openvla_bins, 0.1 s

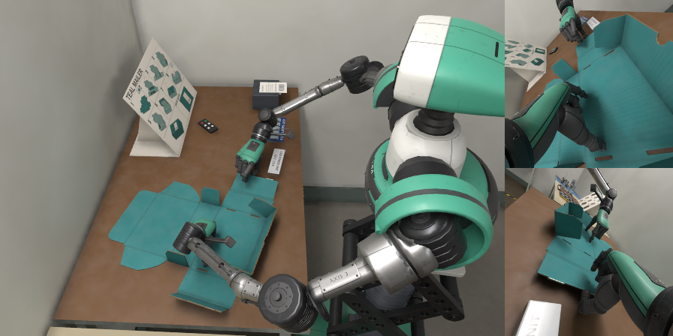R -9 40 1385, -14 88 45, -46 35 -82, 26, tips 17 19 106, 17 76 107, 6 44 74, -10 40 66, -22 39 60. L -128 235 1202, 2 69 72, -14 72 -68, 68, tips 15 12 122, 15 -99 126, 6 -44 75, -10 -40 66, -21 -39 60. Base. Camera 1028, -2 -71 -71

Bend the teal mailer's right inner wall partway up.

128 127 125 136 131 124 61 128 128 128 128 128 128 128 128 128 128 128 128 128 128 128 128 128 128 128 128 128 142 128 128 128 128 128 128 128 128 128 128 128 128 128 128 128 128 128 128
